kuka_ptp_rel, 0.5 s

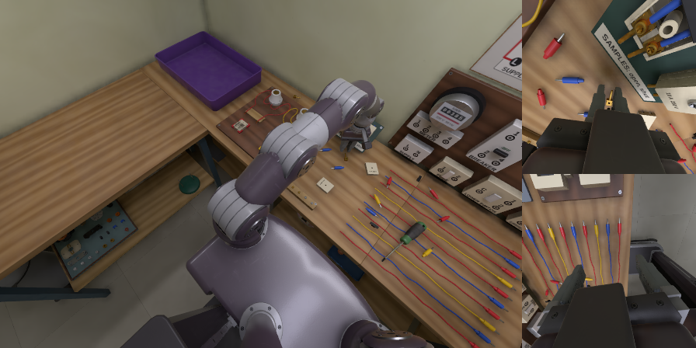R joints 40 13 22 100 0 44 42, 347 -429 172, 1 0 -100, -99 -13 -1, 94. L joints -2 62 8 60 0 50 43, 591 170 19, 0 -1 -100, 66 -75 0, 18. Torso joints 688. Base. Camera -12 46 732, 34 34 -88, 71 -70 0

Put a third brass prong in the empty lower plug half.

L: PTP_REL {A1 -0.85, A2 3.44, A3 0.00, A4 -2.52, A5 -0.53, A6 -1.15, A7 0.16}
